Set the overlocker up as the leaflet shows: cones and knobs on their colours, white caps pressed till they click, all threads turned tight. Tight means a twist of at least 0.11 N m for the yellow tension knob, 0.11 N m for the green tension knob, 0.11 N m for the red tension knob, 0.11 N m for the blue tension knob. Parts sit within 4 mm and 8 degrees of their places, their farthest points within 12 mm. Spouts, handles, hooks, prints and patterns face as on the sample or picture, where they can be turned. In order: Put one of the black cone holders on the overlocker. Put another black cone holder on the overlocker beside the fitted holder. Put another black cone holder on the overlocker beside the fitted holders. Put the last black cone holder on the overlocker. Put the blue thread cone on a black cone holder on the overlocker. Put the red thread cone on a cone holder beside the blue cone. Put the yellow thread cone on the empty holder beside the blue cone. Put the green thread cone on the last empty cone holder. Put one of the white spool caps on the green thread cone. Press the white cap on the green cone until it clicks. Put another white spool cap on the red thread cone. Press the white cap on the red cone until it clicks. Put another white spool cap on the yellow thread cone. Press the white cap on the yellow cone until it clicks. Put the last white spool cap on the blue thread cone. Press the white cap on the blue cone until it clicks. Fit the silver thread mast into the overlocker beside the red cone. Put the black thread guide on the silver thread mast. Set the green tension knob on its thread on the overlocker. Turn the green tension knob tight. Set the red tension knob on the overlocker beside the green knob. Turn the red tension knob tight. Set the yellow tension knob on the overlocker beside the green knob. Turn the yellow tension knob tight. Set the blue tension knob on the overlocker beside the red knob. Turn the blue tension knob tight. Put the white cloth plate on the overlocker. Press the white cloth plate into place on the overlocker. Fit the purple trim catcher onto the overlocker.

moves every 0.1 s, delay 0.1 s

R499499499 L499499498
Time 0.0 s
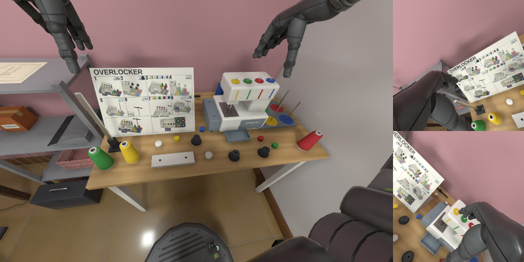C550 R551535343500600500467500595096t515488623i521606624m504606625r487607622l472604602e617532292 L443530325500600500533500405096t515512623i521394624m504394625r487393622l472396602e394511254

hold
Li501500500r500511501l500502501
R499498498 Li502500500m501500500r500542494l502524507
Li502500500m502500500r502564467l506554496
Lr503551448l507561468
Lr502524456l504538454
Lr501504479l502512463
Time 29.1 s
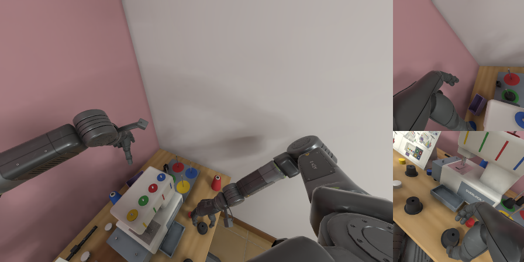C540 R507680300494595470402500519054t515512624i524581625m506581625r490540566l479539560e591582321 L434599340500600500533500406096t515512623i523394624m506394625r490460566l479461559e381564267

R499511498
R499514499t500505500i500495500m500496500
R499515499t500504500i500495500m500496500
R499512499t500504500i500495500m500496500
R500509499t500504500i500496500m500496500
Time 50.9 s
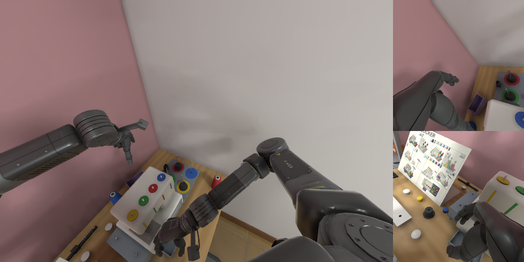C540 R475657271497593464400500508054t515512625i524581626m506582626r490540566l479539560e568590327 L434599340500600500533500406096t515512623i523394624m506394625r490460566l479461559e381564267

R468521462500485500500
R466520463500485500500
R465520464501485501500e444513485
R466519465501486501500e446511481
R471517470500488501500e450504482
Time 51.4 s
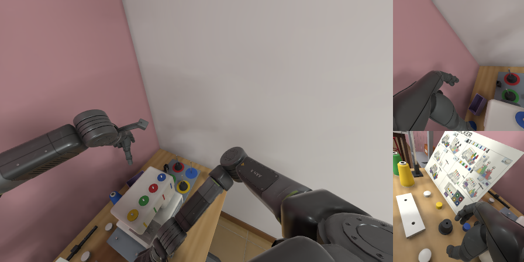C540 R458670251508593465402500479054t515512625i524581626m506582626r490540566l479539560e537598323 L434599340500600500533500406096t515512623i523394624m506394625r490460566l479461559e382564268

R477516477500490500500e462504483
R487517487e484512484
R497518495e501517488
R502512500500500501500e505512493
hold
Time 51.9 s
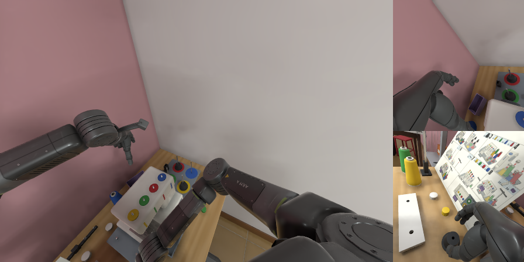C540 R450680243512593466405500468054t515512625i524581626m506582626r490540566l479539560e522604314 L435599340500600500533500406096t515512623i523394624m506394625r490460566l479461559e382564268

hold
hold
hold
hold
R502499499
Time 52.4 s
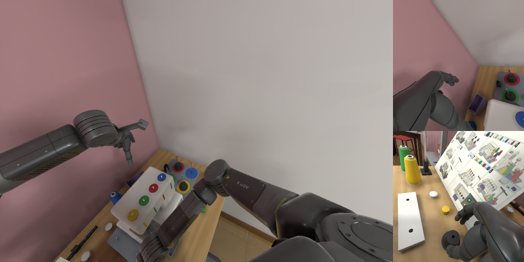C540 R449680243512593466405500468054t515512625i524581626m506582626r490540566l479539560e522604314 L434599340500600500533500406096t515512623i523394624m506394625r490460566l479461559e382564268

R503499500
R502499500
hold
hold
R501506499t500505500i500495500m500494500e503507496
R501512499e506514492
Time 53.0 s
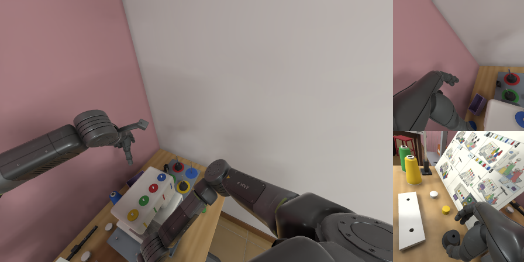C540 R450680243511593466405500468054t515512625i524581626m506582626r490540566l479539560e522604314 L434599340500600500533500406096t515512623i523394624m506394625r490460566l479461559e382564268

R502516499i500494500m500494500e505514491
R502516500501500500500t500504500i500494500m500494500e504511491
R502513499t500504500i500494500m500494500e502509492
R501508500t500504500i500493500m500494500e500505495
R501504500t500505500i500493500m500494500
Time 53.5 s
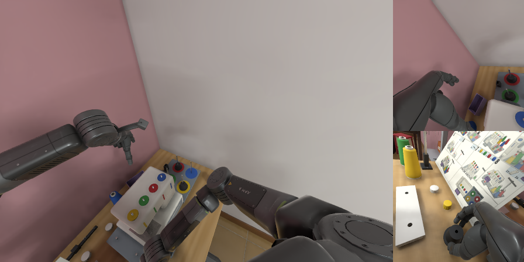C540 R450687243512593466405500468038t515519625i524572626m506572626r490540566l479539560e525610310 L434599340500600500533500406096t515512623i523394624m506394625r490460566l479461559e382564268

Rt500505500i500493500m500494500
R501500499t500500499i499493499m500499499
Rt500505499i499497499m500497498
Rt500512498i499496499m500495498r500500498l500501498
Rt501517497i499496498m500494498r500500497l501500497
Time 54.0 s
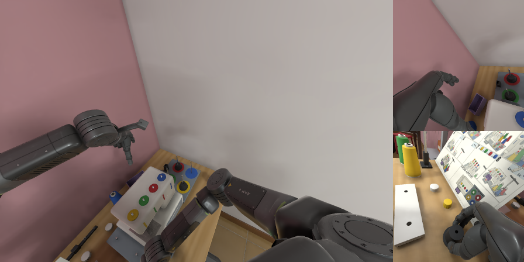C540 R450689243512593466405500468032t515519624i524565626m506567625r490540566l479539560e524611309 L434599340500600500533500406096t515512623i523394624m506394625r490460566l479461559e382564268

Rt501513498m500495499l501500497
R501498500m500494498r500500497l501500497
R501489500i499494499r500500497
R502479500l500500498
R506472504500502500500t501513497r500500497l500500498
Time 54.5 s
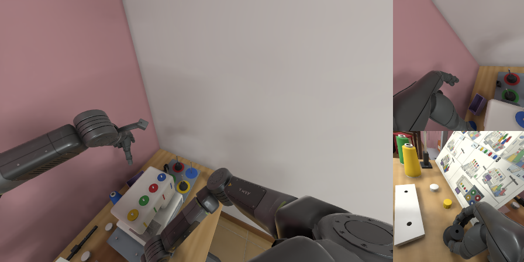C540 R450687243512593466405500468030t515522625i524566625m506567625r490540562l479539556e525611310 L434599340500600500533500406096t515512623i523394624m506394625r490460566l479461559e382564268

R513470511500505500500l500500498
R523474522500509500500r500501497l500501498
R532480531500513500500t500514497i499493498m500493498l500501498
R537485536499515500500t501515497i499492498r500501498
R537488538499516500500r500501498l500501499
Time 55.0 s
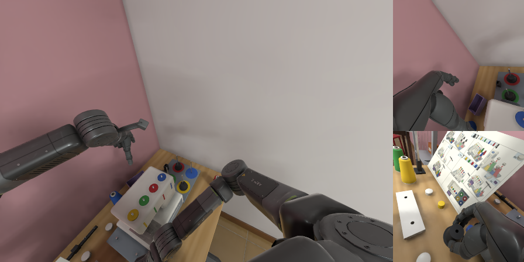C540 R459674252507594466402500481030t515522624i524566626m506567626r490541558l479540553e541608317 L435599340500600500533500406096t515512623i523394624m506394625r490460566l479461559e382564268

R535489539500516500500m500492497l500501499e561494500
R534489540500516500500r500501499e560492495
R532489542500516500500
R529489543500516500500
R528489544500517500500
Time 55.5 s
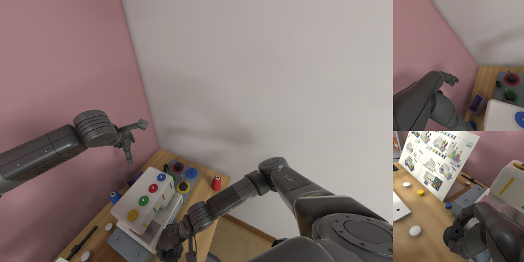C540 R478667276495593465401500514029t515522624i524566626m507567625r490542556l478541551e579601317 L434599340500600500533500406096t515512623i523394624m506394625r490460566l479461559e381565268

R526488544500517500500
R523488545500517500500
R520488546500517500500
R517489547500517499500
R514489549500517499500
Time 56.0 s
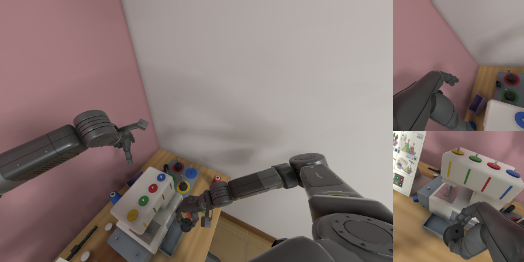C540 R489661299484593467409500542029t515522624i524565626m507567625r490542556l478541551e594593313 L434599340500600500533500406096t515512623i523394624m506394625r490460566l479461559e381565267

R511488550500517500500
R508487550501517500500
R506487550501517500500
R504487550500517500500
R502487550500517500500
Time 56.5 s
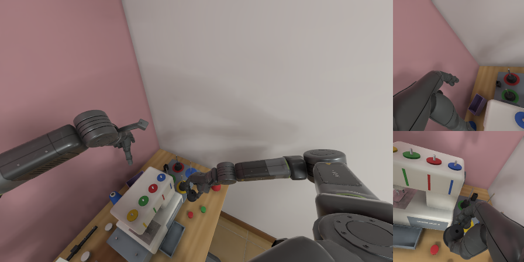C540 R495655327475593474427500569029t515522624i524565626m507567625r490542556l478541551e599587313 L434599340500600500533500406096t515512623i523394624m506394625r490460566l479461559e381564267

R499486550501516500500
R497485549501515500500
R496485549500516499500e485496513
R494485548500516499500
R493485546501514500500
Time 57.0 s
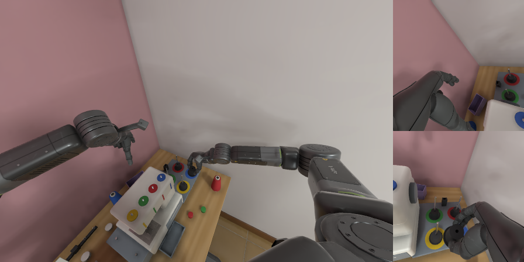C540 R494647358468593483454501589029t515522624i524565626m507567625r490542556l478541551e592585319 L434599340500600500533500406096t515512623i523394624m506394625r490460566l479461559e381564267

R495491534501511500500
R497498522501508500500
R499507511
R500514502
R500511499
